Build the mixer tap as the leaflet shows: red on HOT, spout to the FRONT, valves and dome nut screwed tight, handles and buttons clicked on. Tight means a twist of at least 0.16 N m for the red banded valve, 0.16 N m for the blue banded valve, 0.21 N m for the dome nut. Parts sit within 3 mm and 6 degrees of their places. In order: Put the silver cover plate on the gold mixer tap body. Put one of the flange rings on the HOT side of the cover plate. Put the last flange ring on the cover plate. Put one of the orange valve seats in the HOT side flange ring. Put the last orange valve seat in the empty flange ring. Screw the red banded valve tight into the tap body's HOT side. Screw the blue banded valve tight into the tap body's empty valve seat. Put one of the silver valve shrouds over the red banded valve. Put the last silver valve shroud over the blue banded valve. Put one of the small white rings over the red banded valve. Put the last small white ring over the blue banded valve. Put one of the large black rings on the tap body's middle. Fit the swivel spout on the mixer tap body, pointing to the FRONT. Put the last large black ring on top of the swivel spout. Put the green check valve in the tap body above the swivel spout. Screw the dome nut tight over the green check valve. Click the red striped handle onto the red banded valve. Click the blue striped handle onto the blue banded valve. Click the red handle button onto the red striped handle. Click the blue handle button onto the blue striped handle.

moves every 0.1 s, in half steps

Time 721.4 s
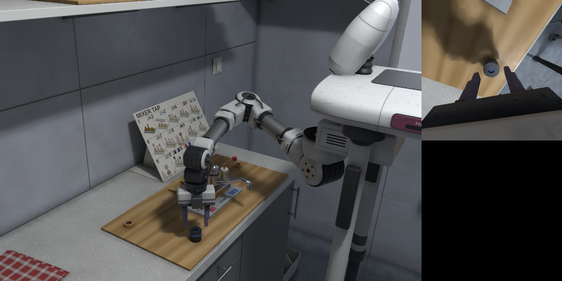C522 R497685521500600500599500511053e540612599

hold
hold
hold
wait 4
R499510498
R501520497
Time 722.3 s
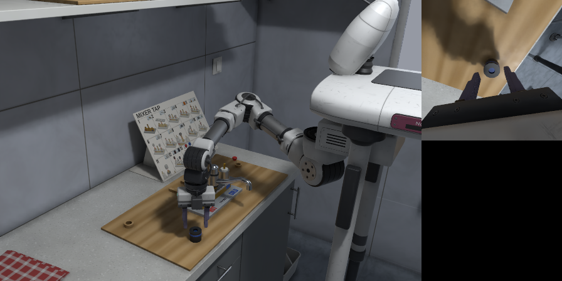C522 R497687521500600500599500511053e540613599

R501530497
R500534500
R500534500
R500528500
R500516500
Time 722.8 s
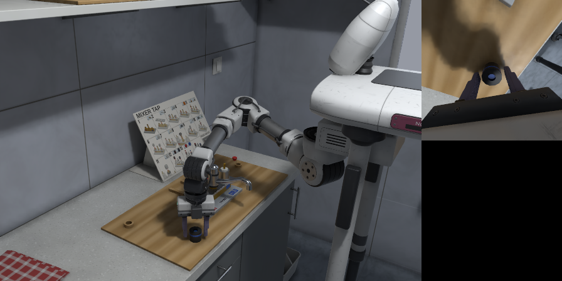C522 R497695521500600500599500511053e538616599

R500506500
hold
R500500500500500500460
R500500500500500500460
R500502500500500500460
R500502500500500500460
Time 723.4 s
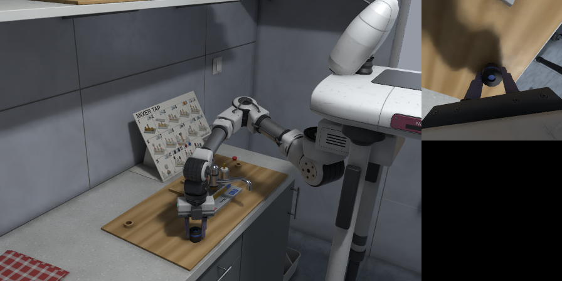C522 R497695521500600500599500511039e538617599

R500502500500500500490
R500502500500500500490
R500502500500500500490
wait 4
R501476502
R502446506
R506412520
R514394539e556456523
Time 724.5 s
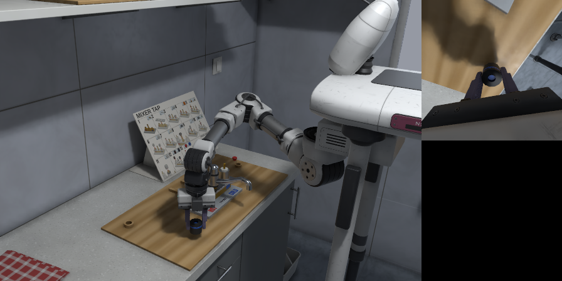C522 R497688522499600500599501511039e541612600

R521394565e579464537
R529406584e595474543
R533422601e608482544
R535434608e611494542
R538446616e613508538
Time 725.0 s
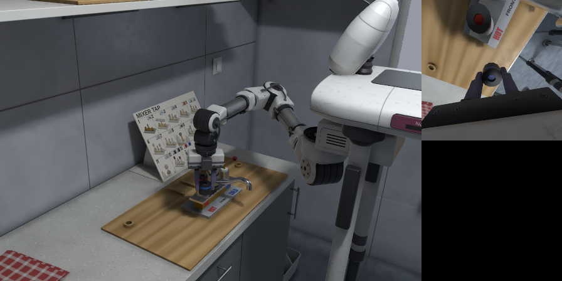C522 R505662544499600499599501511039e566606610

R539458621
R541470624
R540478627
R541490628
R540502627
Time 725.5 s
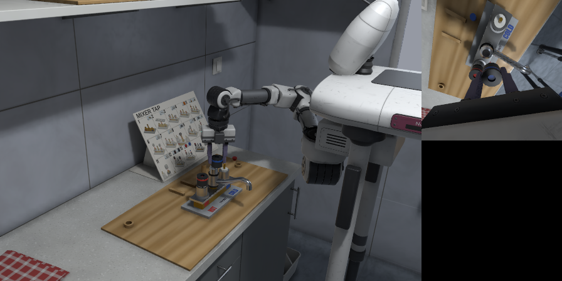C522 R515655575499600499599501511039e594611616

R538518616e588508495
R533530601e573500490
R521534568e544508495
R511532536
R503522512
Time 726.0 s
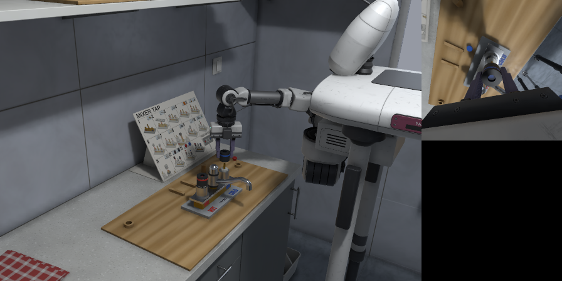C522 R522661596500600500599500511039e609614615

R501512504
hold
hold
hold
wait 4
R500506500
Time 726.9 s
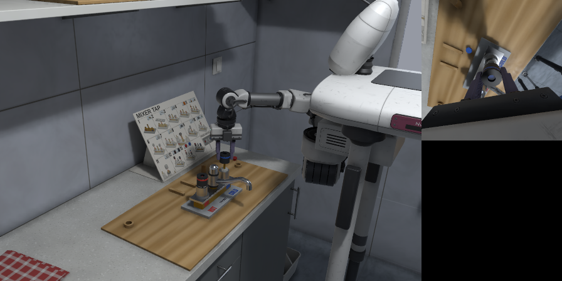C522 R522663597500600500599500511039e610615615

R500510500
R500514500
R500514500
hold
hold
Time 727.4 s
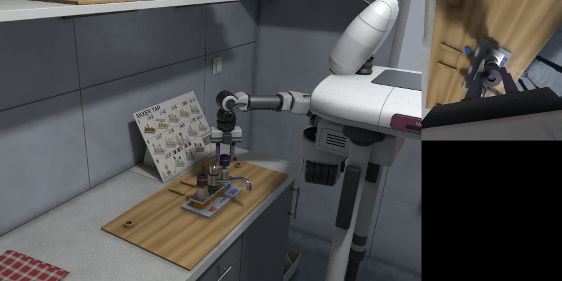C522 R522666597500600500599500511039e610616616

hold
R500506500
R500512500
R500518500
R500520500
